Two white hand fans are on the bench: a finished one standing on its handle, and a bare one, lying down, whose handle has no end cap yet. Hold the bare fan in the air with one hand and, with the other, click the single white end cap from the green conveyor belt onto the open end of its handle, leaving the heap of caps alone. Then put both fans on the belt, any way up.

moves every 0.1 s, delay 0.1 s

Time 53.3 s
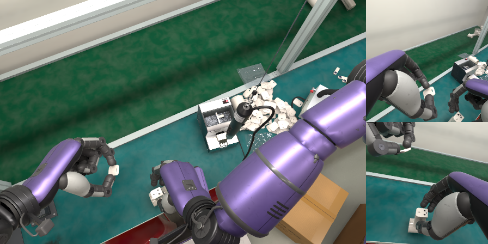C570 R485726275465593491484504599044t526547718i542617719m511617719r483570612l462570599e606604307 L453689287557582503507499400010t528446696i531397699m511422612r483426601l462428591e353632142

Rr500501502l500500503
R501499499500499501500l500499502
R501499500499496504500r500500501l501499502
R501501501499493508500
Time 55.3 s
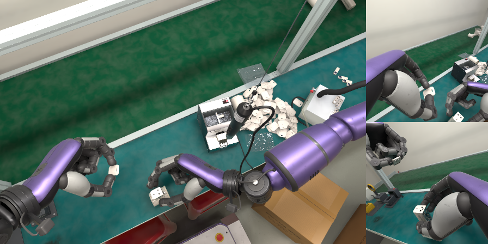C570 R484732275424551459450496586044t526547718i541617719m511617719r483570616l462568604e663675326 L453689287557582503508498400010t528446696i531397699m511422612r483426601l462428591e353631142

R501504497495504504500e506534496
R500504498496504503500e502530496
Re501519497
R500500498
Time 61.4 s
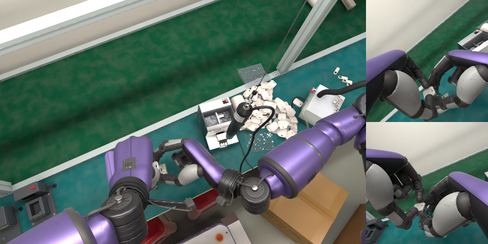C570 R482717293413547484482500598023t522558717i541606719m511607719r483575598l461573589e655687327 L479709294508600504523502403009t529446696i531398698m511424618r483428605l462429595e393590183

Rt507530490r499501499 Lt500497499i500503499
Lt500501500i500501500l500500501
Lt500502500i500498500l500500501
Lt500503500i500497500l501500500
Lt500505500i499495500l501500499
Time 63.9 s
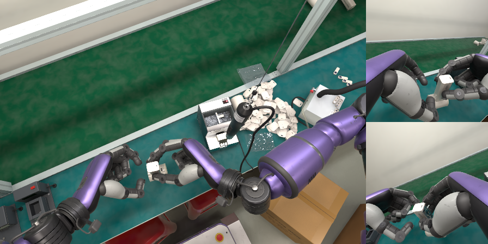C570 R482717293413547484482500598023t522558717i541606719m511607719r482575598l461573589e655687327 L469724291571568516521500402023t529453696i529383698m511424630r483430616l463431604e351642152

Re503503500 L510519500503499487500e494546507
L516515501502498491500e496545511
L520509503502498495500e499540516
L521505503
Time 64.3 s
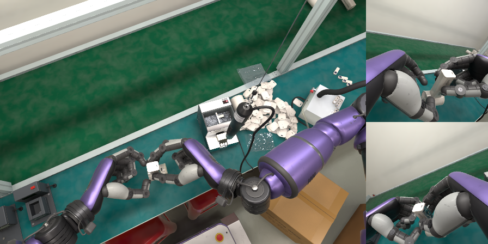C570 R482717293413547485482500598023t522558717i541606719m511607719r482575598l461573589e655687328 L474731292582555518521500402023t529453696i529383698m511424630r483430616l463431604e348661152

L520504503
L516503502
L508501500500499499500
hold
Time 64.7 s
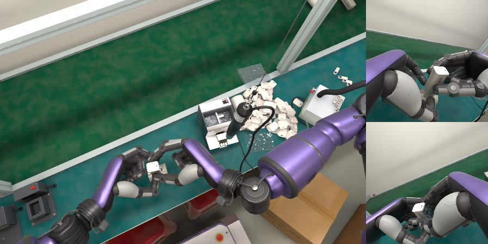C570 R482717293413547484482500598023t522558717i541606719m511607719r482575598l461573589e655687327 L481733294582555518522500402023t529453696i529383698m511424630r483430616l463431604e349670157

hold
L502500499
Lt500494500i500505500
hold
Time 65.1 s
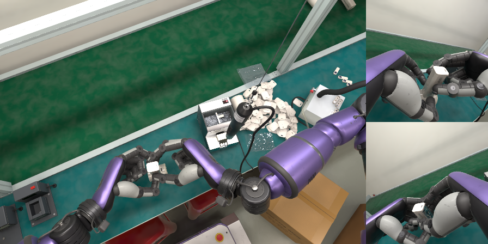C570 R482717293413547484482500598023t522558717i541606719m511607719r482575598l461573589e655687327 L481733294582554519522500403023t529453696i529383698m511424630r483430616l463431604e349671157

Lt500494500i500505500
Lt500497500i501505500
Lt500498500i501505500
Lt500498500i501505500
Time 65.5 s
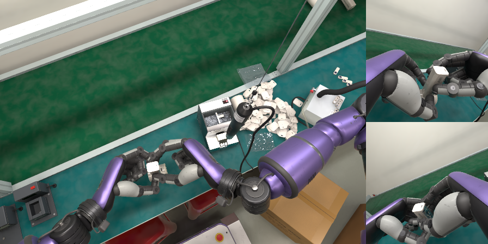C570 R482717293413547484482500598023t522558717i541606719m511607719r482575598l461573589e655687327 L481733294582554519523500403013t529446696i530389698m511424629r483430616l463431604e349671157

Lt500503500i500505500
Lt500503500i500505500
Rt505530490i498486496 Lt500496499i500505498m500499499r500500499l501500499
Lt501486496i502511494m500500495r500500495l501500496
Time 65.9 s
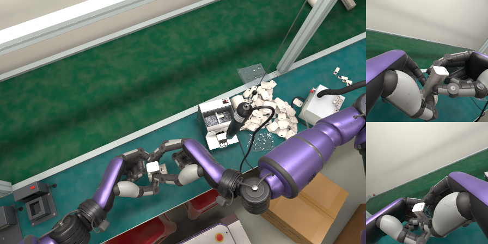C570 R482717293413547484482500598023t522558717i541606719m511607719r482575598l461573589e655687327 L481733294582554519523500403013t529448696i530394699m511424629r483430616l463431604e349671157

Lt502479493i503518490m500501494
Li503518491m500500494r500500495l501499496
Lt502480493i504520491m500500494r500500495l501499496
Lm500500494r500499495l501499496
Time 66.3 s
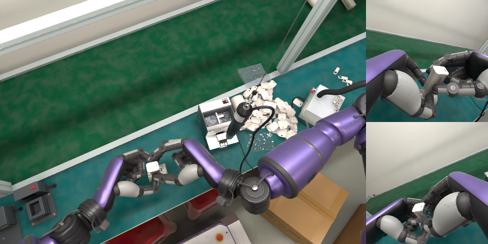C570 R482717293413547484482500598023t522558717i541606719m511607719r482575598l461573589e655687327 L481733294582554519523500403008t529444695i530395697m511424622r483430610l463431599e349672157

Lm500500495r500499495l501499496
Lm500500495r499499495l500499496
Lm500500495r499499495l500499496
Lm500499495r499499495l500499496
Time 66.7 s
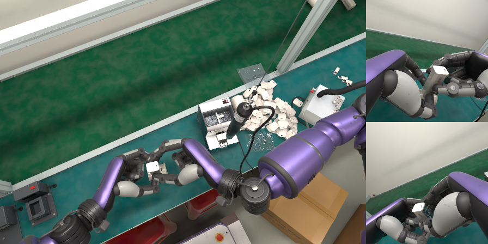C570 R482717293413547485483500598023t522558717i541606719m511607719r482575598l461573589e655687327 L481733294582554519523500403008t530443695i531395697m511424615r483429604l463429594e349672157

hold
Lm500498497r500498497l500499497
hold
Lm500498499r499497499l500499499
hold
Lr499497499
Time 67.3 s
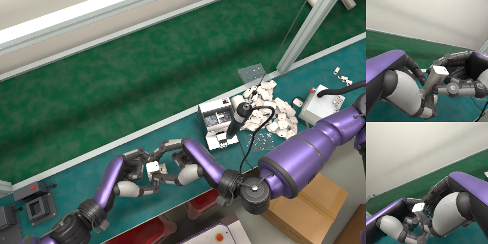C570 R482717293413547485483500598023t522558717i541606719m511607719r482575598l461573589e655687327 L481733294582554519523500403009t529443695i531395697m511421610r482426599l461427589e349672157

R500500499500500499500t504527491i498487496m500488495
Rt502512497i499494498m500494498
Rt500499500i500501500m499500500l500500501
Rt500498500i500502500m499502500l500500501
Rt500498500i500503500m500503500l501500500
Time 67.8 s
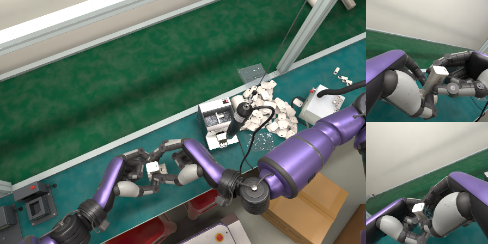C570 R482717293413548485483500598025t522556717i542606719m511608719r482575598l461573589e655687328 L481733294582554519523500403009t529443695i531395698m511421610r482425598l461427589e349672157

Rt500497500i500504500m500504500l501500500
Rt502491500i500509500m500509500r500499503l501499503
Rt503482500i500517500m500517500r500499507l502495506
Rt503477500i500523500m500523500r500498506l502496510
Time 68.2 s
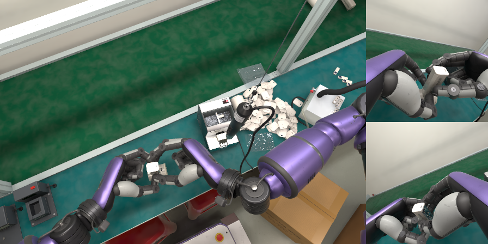C570 R482717293414548485483500598035t522552717i542612719m511613719r482575599l461573590e655687328 L481733294582554519523500403009t529443695i531395698m511421610r482425598l461427589e349672157

Rt502477500i500523500m500522500r501497511l500499506
Rl500500505
Rt501493500r500501505l501500503
Rr499500504l501500503
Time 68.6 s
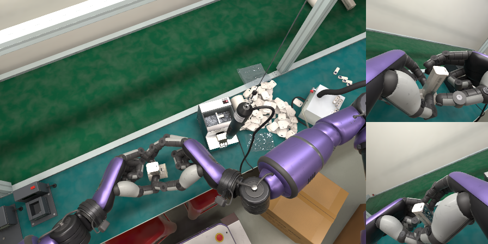C570 R482717293414548485483500598085t525527717i542637719m511638719r483572609l461569599e655687328 L481733294582554519523500403009t529443695i531395698m511421610r482425598l461427589e349672157

Rl501500503
hold
Rr500499501l501499502
Rr500499501
hold
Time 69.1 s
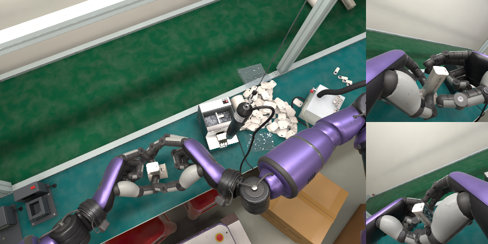C570 R482717293414548485483500598092t526523717i542641719m511641719r482571615l463568604e655687328 L481733294582554519523500403009t529443695i531395698m511421610r482425598l461427589e349672157

hold
L495499497
L487499496t504481493
L477498495
L471499494
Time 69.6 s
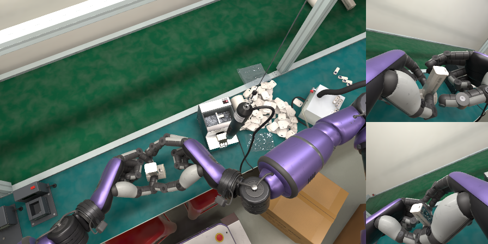C570 R482717293414548484482500598092t526523717i542641719m511641719r482570616l463568604e655687328 L478733293582554519523500403009t529443695i531395698m511421610r482425598l461427589e348670155

R501496496501498499500 L470499496500501502500
R501492494501496497500 L473499501501502504500
R502488492502494495500 L478498506501503507500e509449517
R503482487503491493500 L485499514502505511500
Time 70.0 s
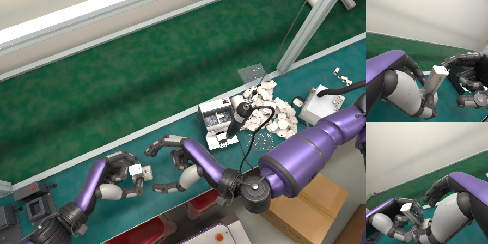C570 R482716292415549482480500598092t526523717i542641719m511641719r482570616l463568604e656684328 L465733292581555519522502402009t530443695i531395698m511421610r482425598l461427589e347661147

R507478483503488490500 L492498521503506515500
R512476481504487487500 L496498524503506517500
R517475480505486486500e514443493 L496498523503506518500
R521475480505487486500 L495498523503505517500
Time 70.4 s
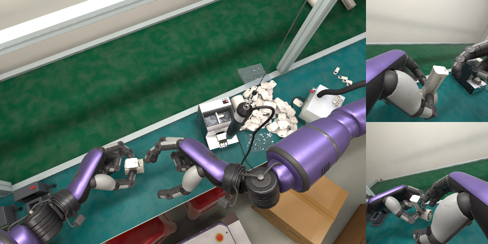C570 R484710287424559474467499594092t526523717i542641719m511641719r482570616l463568604e659667327 L460733299574565516514509401009t530443695i531395698m511421610r482425598l461427589e353640158

R526475480505488485500 L495497523504505517500
R531476480505489484500 L495499523504505517500
R535475481506491483500e511452484 L495498523505505516500
R540476482506493482500e510454483 L496498522505504516500
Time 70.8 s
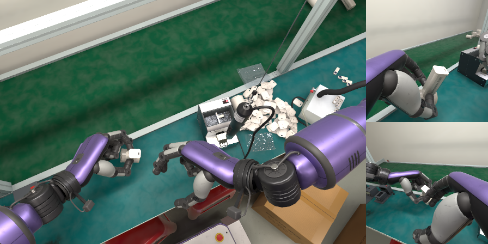C570 R497701277446577466449503586092t526523717i542641719m511641719r482570616l463568604e665644322 L456734310557581514500517401009t530443695i531395698m511421610r482425598l461427589e366620173

R544477482506495481500 L496498522505504516500
R547479484506497482500 L496499522505504516500
R548481486505499482500 L496500522505505516500
R548483488504502482500e504472485 L496500522505505515500
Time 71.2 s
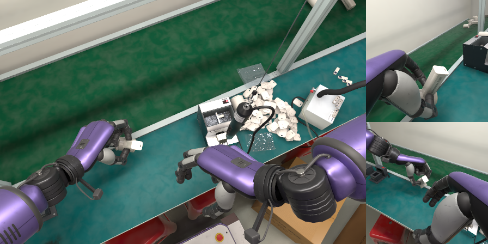C570 R518692270468590471446508584092t526523717i542641719m511641719r482570616l463568604e671625314 L452735320539591515487521403009t530443695i531395698m511421610r482425598l461427589e377610183

R549483489504504483500e503473484 L496499522505505515500
R550483491504506484500e505477485 L496499522505505515500
R552485494503508484500e506481486 L497499522506505515500
R552487498501510485500e509489488 L496501521506505516500e516508526
